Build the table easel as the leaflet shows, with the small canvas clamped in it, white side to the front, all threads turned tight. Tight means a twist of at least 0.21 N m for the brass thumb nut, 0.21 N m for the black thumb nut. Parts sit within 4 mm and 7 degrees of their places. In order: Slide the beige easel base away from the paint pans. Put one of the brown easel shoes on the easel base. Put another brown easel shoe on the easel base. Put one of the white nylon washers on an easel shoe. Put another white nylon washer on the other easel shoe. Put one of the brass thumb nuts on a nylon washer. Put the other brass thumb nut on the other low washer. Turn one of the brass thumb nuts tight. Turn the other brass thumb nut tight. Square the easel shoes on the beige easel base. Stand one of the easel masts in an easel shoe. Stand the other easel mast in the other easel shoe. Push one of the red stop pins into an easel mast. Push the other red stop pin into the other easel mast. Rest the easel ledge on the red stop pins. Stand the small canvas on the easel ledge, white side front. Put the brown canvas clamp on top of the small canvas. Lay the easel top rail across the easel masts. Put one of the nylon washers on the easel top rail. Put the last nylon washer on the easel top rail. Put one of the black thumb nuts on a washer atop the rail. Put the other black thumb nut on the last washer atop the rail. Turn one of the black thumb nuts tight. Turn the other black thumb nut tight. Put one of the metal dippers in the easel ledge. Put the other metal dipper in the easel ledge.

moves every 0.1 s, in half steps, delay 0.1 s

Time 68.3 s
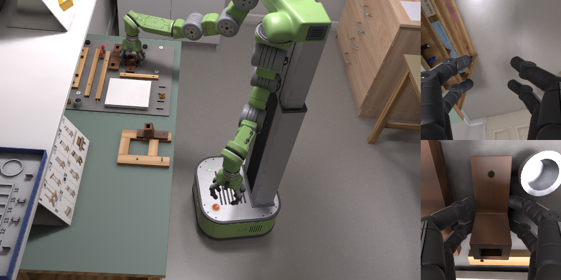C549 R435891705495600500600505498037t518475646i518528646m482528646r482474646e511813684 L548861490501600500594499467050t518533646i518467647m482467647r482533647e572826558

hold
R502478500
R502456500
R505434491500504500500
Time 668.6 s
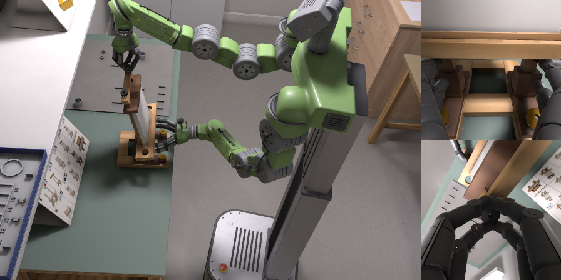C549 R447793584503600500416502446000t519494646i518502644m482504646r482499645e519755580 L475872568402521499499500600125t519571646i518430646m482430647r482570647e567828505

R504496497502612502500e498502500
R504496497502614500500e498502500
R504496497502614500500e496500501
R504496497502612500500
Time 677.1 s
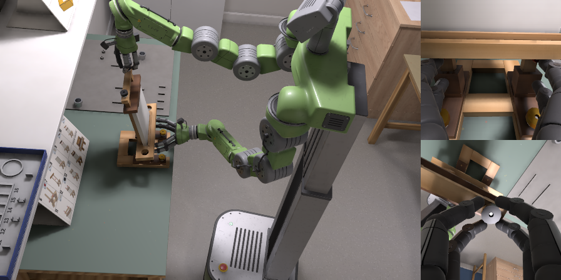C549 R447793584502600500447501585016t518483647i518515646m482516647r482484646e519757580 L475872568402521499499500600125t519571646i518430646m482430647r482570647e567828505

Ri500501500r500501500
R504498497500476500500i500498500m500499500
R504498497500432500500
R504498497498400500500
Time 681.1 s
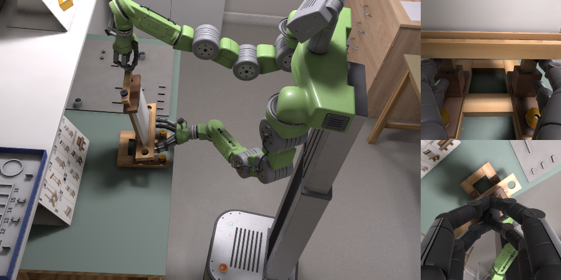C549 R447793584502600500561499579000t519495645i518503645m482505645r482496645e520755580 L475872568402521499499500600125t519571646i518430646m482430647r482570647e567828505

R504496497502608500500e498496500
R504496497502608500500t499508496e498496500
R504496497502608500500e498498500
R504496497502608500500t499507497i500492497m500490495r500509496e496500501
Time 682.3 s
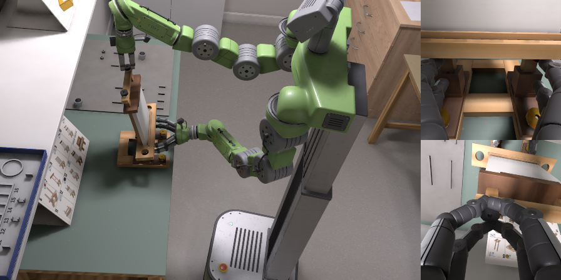C549 R447793584502600501513500401000t519493647i518501644m482505647r482499646e519755580 L475872568402521499499500600124t519571646i518430647m482430647r482570647e567828505

R504498499500608502500e498504502
R504498499502608500500i500494498m500489495r500506496e498504502
R504500499502608500500e498504500
R502500498502608502500r500506497e498502500
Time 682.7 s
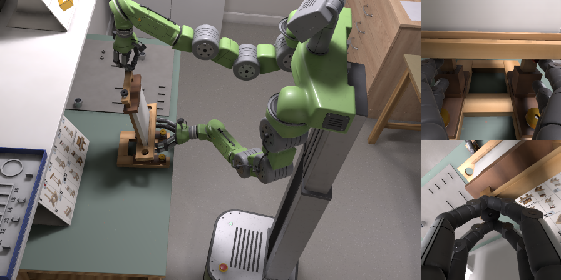C549 R448793584503600500439502421000t519493647i518502645m482506647r482500645e519755580 L475872568402521499499500600124t519571646i518430647m482430647r482570647e567828505

R502500498502608502500t499509496i500493497m500488494e500502500
R504500497502610502500t499510495i500492496m500486493r500507496e498504500
R504500499500586500500t499511495i500491495m500485492r500508496
R504500499500544500500
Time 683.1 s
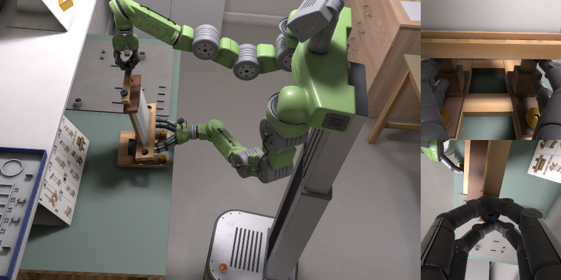C549 R447793584502600500401502485000t519492647i518500644m482507647r482501644e519755580 L475872568402521499499500600124t519571646i518430647m482430647r482570647e567828505

Rm500483492
R504502497
hold
Rt499511495i500494498m500485493r500505498
Rt499504497i500503501m500494496r500496501
Rt499496498i500513502m500504498r500486502
Rt500492499i500517503m500508499r500482503
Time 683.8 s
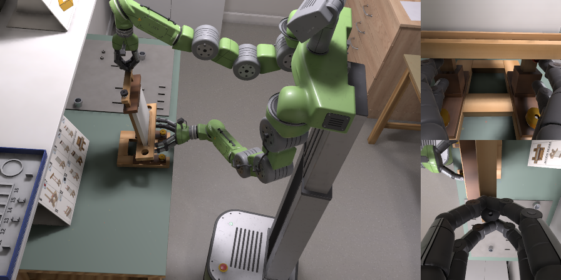C549 R447792584502600500400502496000t519491647i518500644m482508648r482501644e519756580 L475872568402521499499500600124t519571646i518430647m482430647r482570647e567828505

Rt500493500i500520504r500480504
Rt500495500i500521505r500478505
Ri500512503r500481504
Ri500501501r500492502
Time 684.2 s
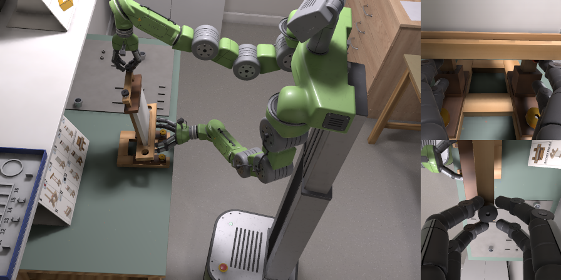C549 R448793584502600500400502496017t519483647i518516646m482515647r482485646e519756580 L475872568402521499499500600125t519571646i518430646m482430647r482570647e567828505

Rt500501500i500497500r500502500
Rr500506500
Rr500506499
hold
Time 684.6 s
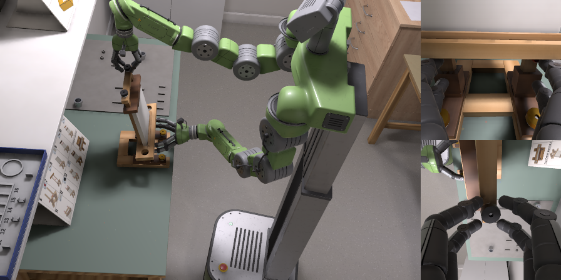C549 R447793584502600500400502496018t519484646i518518647m482516647r482480647e519756580 L475872568402521499499500600125t519571646i518430646m482430647r482570647e567828505

Ri500499500
hold
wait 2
R504500499500494500500
R504500499500462500500
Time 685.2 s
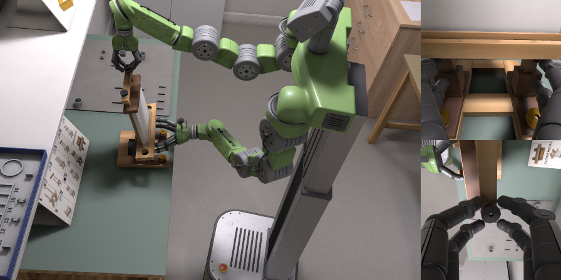C549 R447793584502600500400502496017t519484646i518517647m482516647r482483647e519756580 L475872568402521499499500600125t519571646i518430646m482430647r482570647e567828505

R504500499498426500500
R504498497498408500500
R504498497498412500500
R504498497500444500500
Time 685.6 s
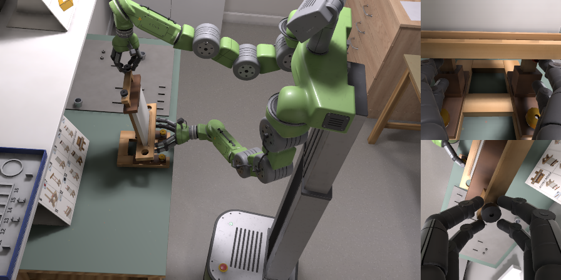C549 R447793584502600500415502447017t519484646i518517647m482516647r482483647e520754580 L475872568402521499499500600125t519571646i518430646m482430647r482570647e567828505

R504498497500478500500
R504498497
Rt500502500i500497500m500497500r500503500
Rt500504500i500494500m500495500r500505500
Rt500504500m500495500
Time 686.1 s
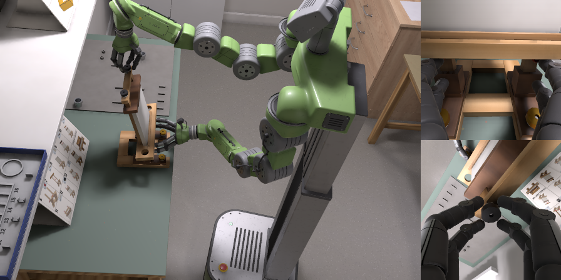C549 R447793584502600500426501433016t519484646i518516647m482516647r482484646e520752580 L475872568402521499499500600125t519571646i518430646m482430647r482570647e567828505

Rt500504500i500494500m500495500r500505500
Rt500504500i500494500m500495500r500505500
Rt500504500i500494500m500495500r500505500
Rt500499500i500499499m500499499r500505500
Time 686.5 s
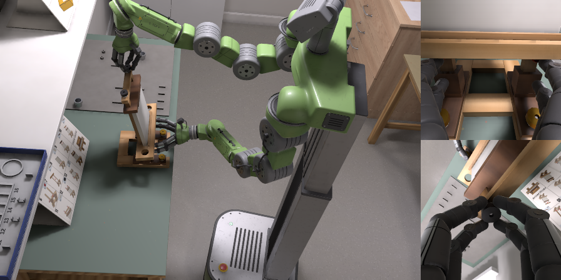C549 R447793584502600500426501433005t519489647i518510647m482510647r482489647e520752580 L475872568402521499499500600125t519571646i518430646m482430647r482570647e567828505

Rt500499500m500500499r500505500
Rt500505498i500492496m500493497r500506497
Rt500511496i500483493m500484494r500512494
Rt500513495i500480492m500481492r500515492
hold
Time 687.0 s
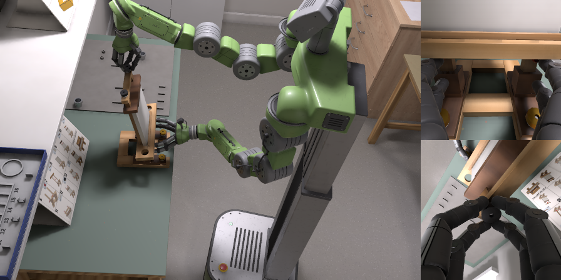C549 R448793584502600500426502433001t519491646i518508646m482507646r482493646e520752580 L475872568402521499499500600125t519571646i518430646m482430647r482570647e567828505

Rt499509495i500481491m500484492r500517491
Rt499510495i500479489m500483491r500519490
Rt499512494i500477487m500481489r500521488
hold
Rt499512494m500480489r500522488
R504498499500522500500
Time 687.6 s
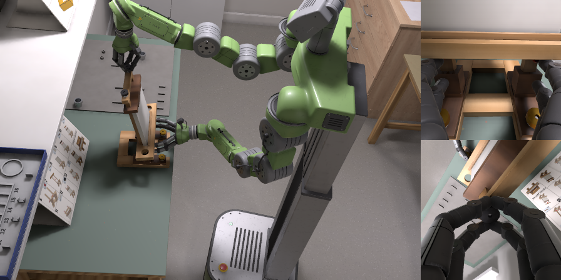C549 R447793584502600500425501433000t519495645i518506646m482504645r482493646e520752580 L475872568402521499499500600124t519571646i518430647m482430647r482570647e567828505

R504498499502564500500
R504498499502596500500
R504496497502606500500i500480489r500522488e492514501
R504496499502584500500t499512494r500518490
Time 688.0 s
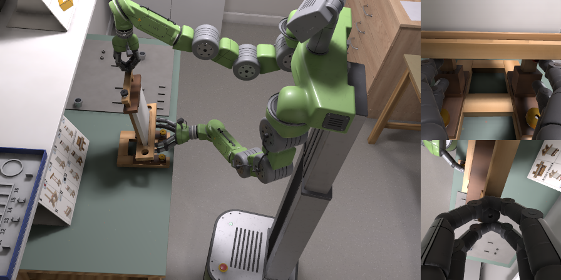C549 R447793584502600500403502477000t519494645i518502645m482504645r482498644e520755580 L475872568402521499499500600124t519571646i518430647m482430647r482570647e567828505

R504496497502544500500e498500500
R504498499m500477487
Rm500476487
hold
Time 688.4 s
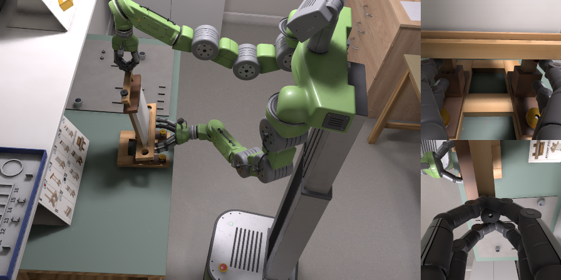C549 R448793584503600500400503505000t519490647i518500644m482508647r482500643e519756580 L475872568402521499499500600124t519571646i518430647m482430647r482570647e567828505

hold
R504498499502526502500e498500500
R504498499502550502500
R504498499502560500500m500475486e498498500 Le498502502
R504498499500558500500t500518491
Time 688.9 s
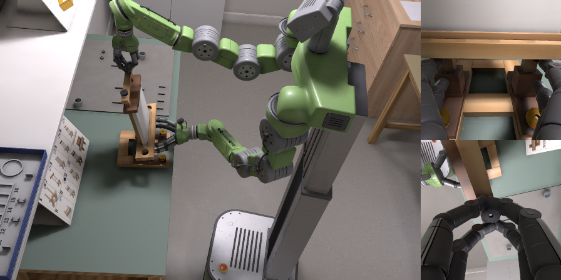C549 R448793584502600500404502526000t519490647i518500645m482508647r482501643e519756580 L475872568402521499499500600124t519571646i518430647m482430647r482570647e567828505

R504498499500538500500
hold
hold
hold
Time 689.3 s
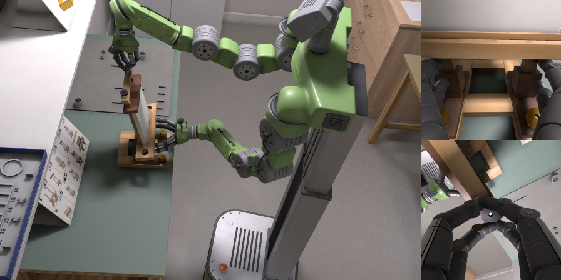C549 R448793584502600500411502546000t519489647i518498643m482510648r482501643e519756580 L475872568402521499499500600124t519571646i518430647m482430647r482570647e567828505

Rt500517492i500488493m500476487r500511493
Rt500508496i500500499m500488493r500500499
Rt500498499i500514503m500502498r500487503
Rt500495499i500519504m500507499r500482504
Ri500522505r500481505
R504500497i500525507r500479506
Ri500525507m500502500r500480505
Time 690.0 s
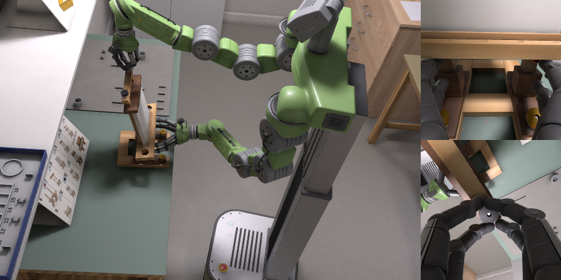C549 R447792584502600500411502546001t519485647i518502641m482515647r482495643e519756580 L475872568402521499499500600124t519571646i518430646m482430647r482570647e567828505

Ri500513503r500494501
Ri500499500r500502500
Ri500493499r500505499
hold
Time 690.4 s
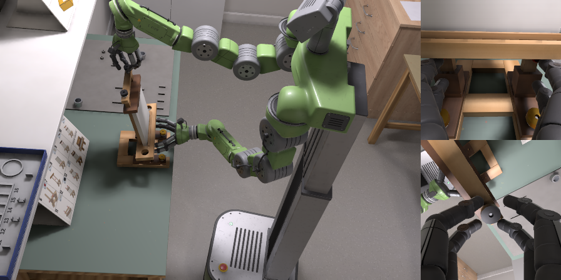C549 R447793584502600500412502547024t519484647i518524648m482517647r482479647e519756580 L475872568402521499499500600125t519571646i518430646m482430647r482570647e567828505

hold
hold
hold
R501496496500494500500r500501500
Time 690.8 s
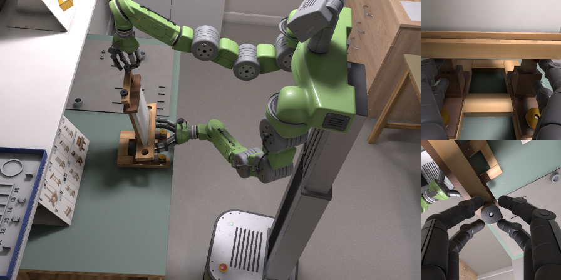C549 R448793584502600500412502547018t519484647i518517647m482517647r482483647e519756580 L475872568402521499499500600125t519571646i518430646m482430647r482570647e567828505

R503496495500454500500
R504498497500412500500
R504500497498392500500
R504498497498388500500e500488502
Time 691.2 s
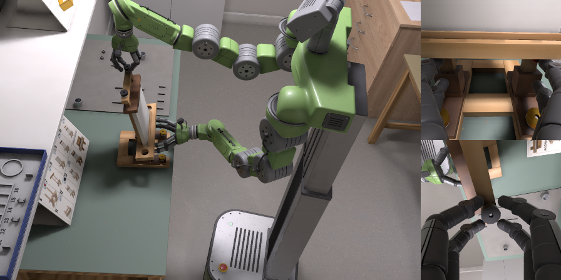C549 R447793584502600500400502506018t519484647i518517647m482517647r482484647e520754580 L475872568402521499499500600125t519571646i518430646m482430647r482570647e567828505

R504498499498388500500e498498500
R504500499498394498500e496502501
R504500499498432498500
R504498497500474500500
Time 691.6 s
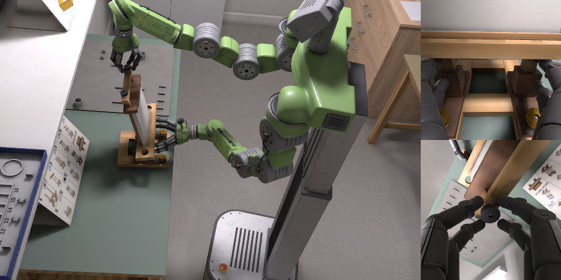C549 R447793584502600500424502435018t519484647i518517647m482517647r482484647e520753580 L475872568402521499499500600125t519571646i518430646m482430647r482570647e567828505

hold
Rt500503500i500496500m500497500r500503500
Rt500505500i500494500m500494500r500505500
Rr500505500
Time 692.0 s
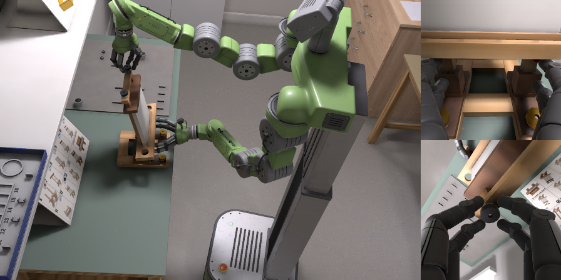C549 R447793584502600501427502432015t519485647i518516647m482516647r482485647e520753580 L475872568402521499499500600125t519571646i518430646m482430647r482570647e567828505

Rt500505500i500494500m500494500r500506500
Rt500505500i500494500m500494500r500506500
Rt500505500i500494500m500494500r500506500
Rt500505500i500494499m500494499r500506499
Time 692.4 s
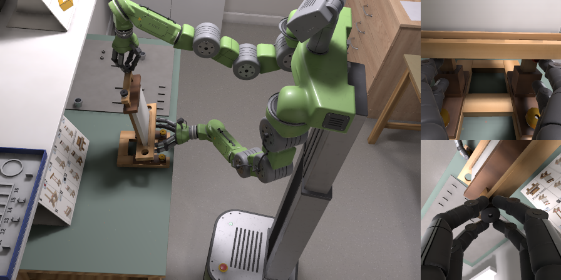C549 R447793584502600501427502432002t519491647i518509647m482509647r482490647e520753580 L475872568402521499499500600125t519571646i518430646m482430647r482570647e567828505

Rt500504498i500493497m500493497r500508497
Rt500513494i500481490m500481490r500519490
Rt499520489i500471483m500471483r500529483
Rt499522488i500468480m500468480r500532480
Rt499521488i500470481r500528482
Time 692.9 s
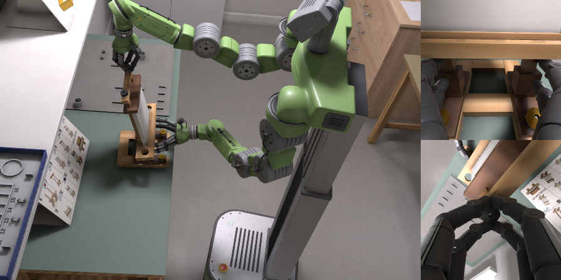C549 R447793584502600501427502432000t519495646i518504646m482503645r482497645e520753580 L475872568402521499499500600125t519571646i518430646m482430647r482570647e567828505

Rt499515492i500478487m500478487r500521488
R504494497
hold
R504494497
hold
Rt499517491i500476486m500476486r500523486
Rt499515492i500478487m500478487r500522487
R504494499500524500500
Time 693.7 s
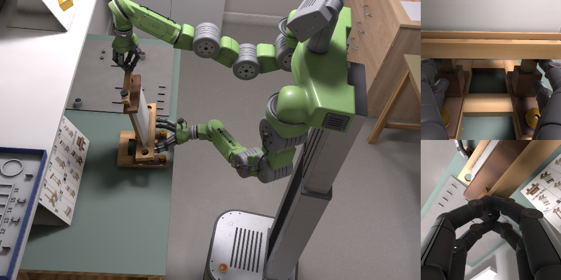C549 R447793584502600500427502432000t520496646i518503645m482503646r482497645e520753580 L475872568402521499499500600125t519571646i518430646m482430647r482570647e567828505

R504494499502566500500
R504496499502598502500t498516491
R504496497502608502500m500475485e494512499
R504496497502588500500t499520489i500475484m500470482r500522486
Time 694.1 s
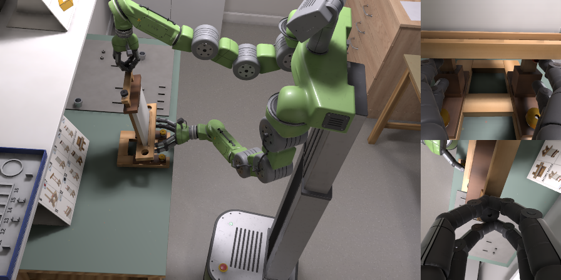C549 R447793584502600500403502475000t520494646i518502645m482507647r482501644e519755580 L475872568402521499499500600125t519571646i518430646m482430647r482570647e567828505

R504496497502546500500t499523487i500473481m500466478r500523484
Rt499525485i500470479m500462475r500525482
hold
hold
R504496497502542502500e502496500 Le498502502
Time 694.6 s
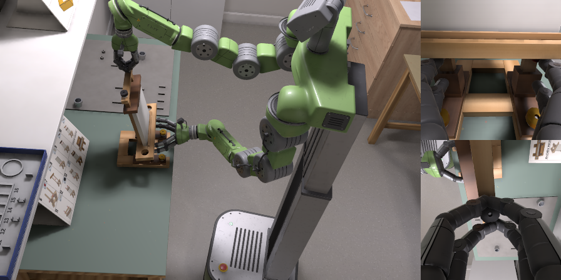C549 R447793584503600500400503504000t520493647i518501645m482510648r482502643e519755580 L475872568402521499499500600125t519571646i518430646m482430647r482570647e567828505

R504496497502574502500e502496500
R504496497502560502500i500470478
hold
R503496495
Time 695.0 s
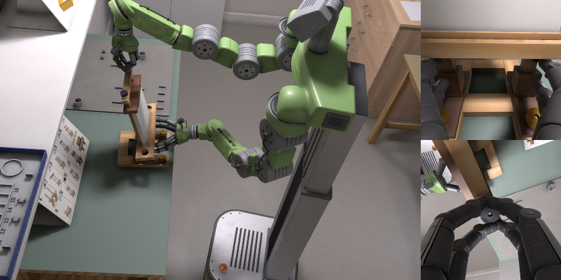C549 R447793584503600500407502536000t520492647i518500645m482511648r482503642e519755580 L475872568402521499499500600125t519571646i518430646m482430647r482570647e567828505

hold
Ri500472479m500460474r500523484
Rt499519490i500481487m500469482r500514491
Rt499504496i500500497m500489493r500495500
Rt499493499i500514501m500503498r500481504
Rt499493499i500518501m500505498r500478505
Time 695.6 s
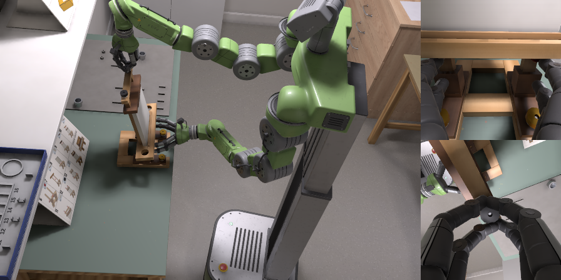C549 R447793584502600500407502537000t519490647i518500645m482512648r482504641e519755580 L475872568402521499499500600125t519571646i518430646m482430647r482570647e567828505

Ri500521502m500503499r500474507
Ri500512502r500476507
Ri500503501r500476506
Ri500498500r500475507
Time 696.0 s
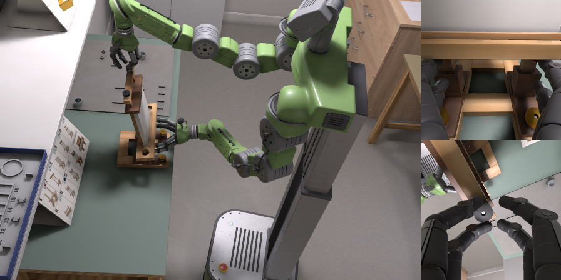C549 R447791584502600501408501538021t519482647i518519646m482516647r482494642e519754580 L475872568402521499499500600125t519571646i518429646m482430647r482570647e567828505

Ri500497500r500473507
Rt499502500r500472507
Rr500471507 Li500502501
Rt499503500r500470507
Rt499504499r500469507
Rr500468507 Li500503501
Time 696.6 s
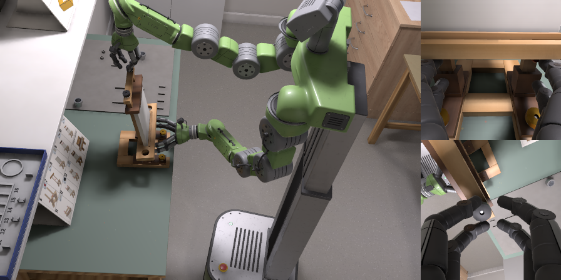C549 R447791584502600501408501538020t519481647i518516647m482516647r482490643e519754580 L475872568402521499499500600126t519571646i518429646m482430647r482570647e567828505

Ri500502500m500502500r500465507
R505502493r500468504
R502484498t500499500r500509498 Li500499500
R500480500t500498500r500522497 Li500499500
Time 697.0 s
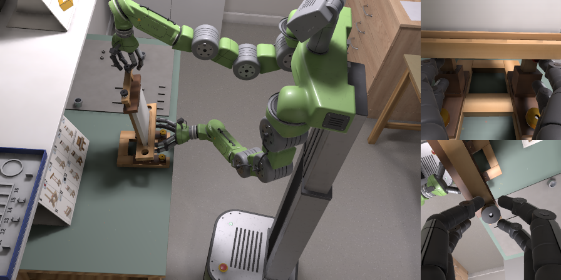C549 R447792583502600500408502539017t518485646i518518647m482517647r482458651e519755580 L475872568402521499499500600123t519571646i518431647m482430647r482570647e567828505

R500480500r500523497
R500482500t500498500r500513497
R500482498r500506498
R502488498
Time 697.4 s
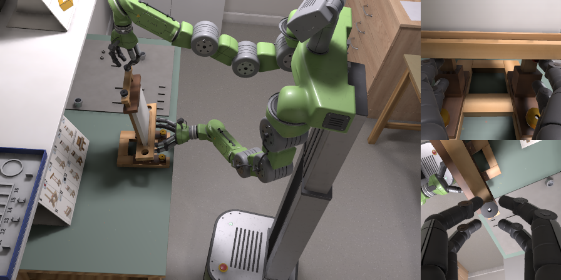C549 R447788584502600500408502539020t518483646i518518647m482518647r482479647e518751580 L475872568402521499499500600124t519571646i518430647m482430647r482570647e567828505

hold
R504498497
Li500500499
L504498499
R504496499 L520494499
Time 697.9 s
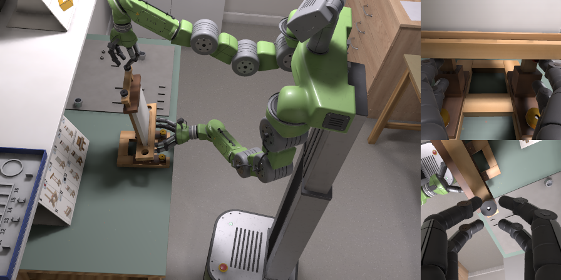C549 R446787584502600500408502539021t518482647i518518647m482518647r482482646e518749580 L475872568402521499499500600124t519571646i518430647m482430647r482570647e567828505

R504494497 L538490498
L548488498
L546490499i500500501
L528492500
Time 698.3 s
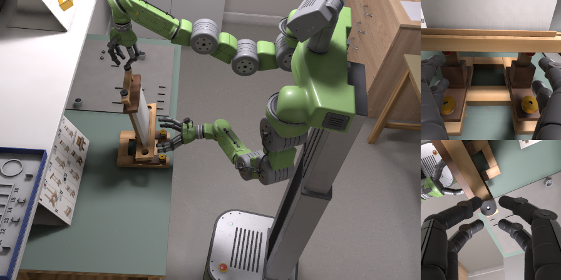C549 R446786583502600500408502539021t518482647i518518647m482518647r482482646e518749580 L483870568402521499499500600124t519571646i518430646m482430647r482570647e570828502

hold
hold
hold
hold
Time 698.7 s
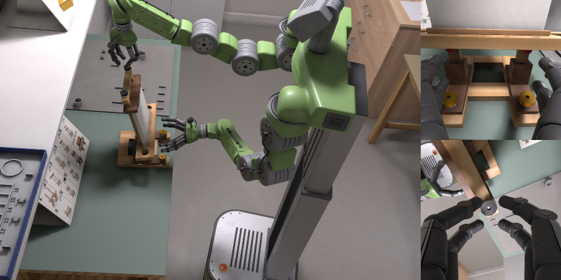C549 R446786583502600500408502539021t518482647i518518647m482518647r482482646e518749580 L485870568402521499499500600124t519571646i518430647m482430647r482570647e571829501

hold
L504498497
R506500499 L506498497
hold
L502498500
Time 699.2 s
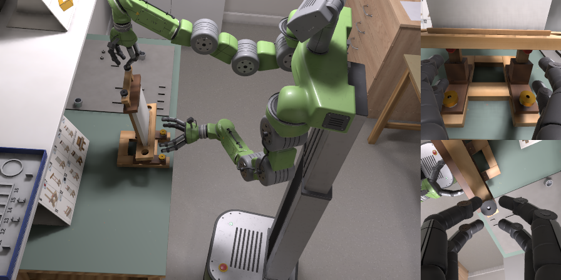C549 R446786583502600500408502539021t518482647i518518647m482518647r482482646e518749580 L485870568402521499499500600124t519571646i518430647m482430647r482570647e571829501

hold
hold
L510496476514490498500
L521496450530480497500
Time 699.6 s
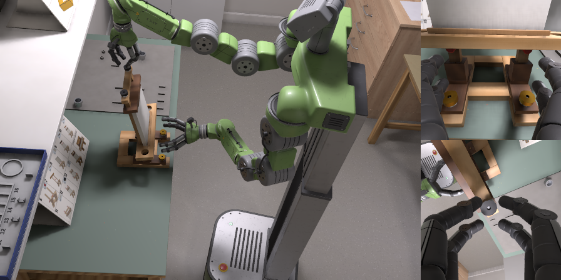C549 R446786584502600500408502539021t518482647i518518647m482518647r482482646e518749580 L485870568402521499498499600124t519571646i518430647m482430647r482570647e571829501

L526502421546468495500
L527508399554456496500
R504498497 L524514385556448495500
L524518383554446496500
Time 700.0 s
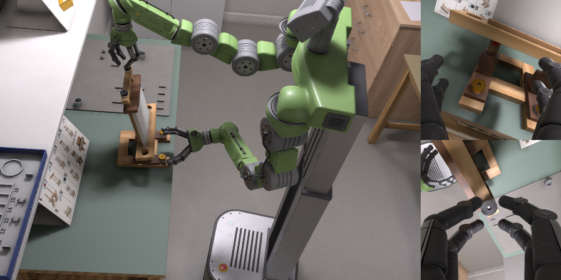C549 R446786584502600500408502539021t518482647i518518647m482518647r482482646e518749580 L491871550406528482473466590124t519571646i518430647m482430647r482570647e574830493

L529520386552444498500
L531520390551440500500
L528518392546438499500
L517516392542436499500
